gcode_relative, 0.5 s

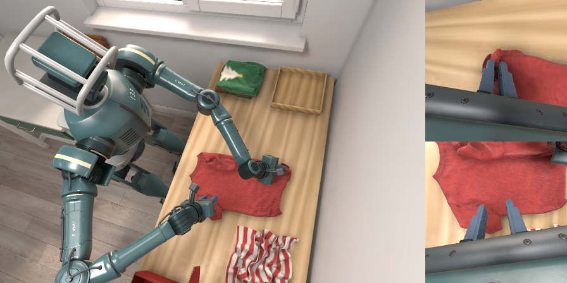R 435 -165 137, 14 56 -82, 93 20 30, 32. L 671 51 32, 59 40 -70, -2 -86 -51, 8. Base. Camera 627 -311 1045, -25 37 -89, 94 29 -14

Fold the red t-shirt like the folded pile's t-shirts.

T1 G91 G1 X1.3 Y0.2 Z0.3 A-0.2 B0.2 C-1.0 S32.1
T2 G91 G1 X0.3 Y-7.4 Z3.5 A0.0 B0.0 C0.0 S19.5
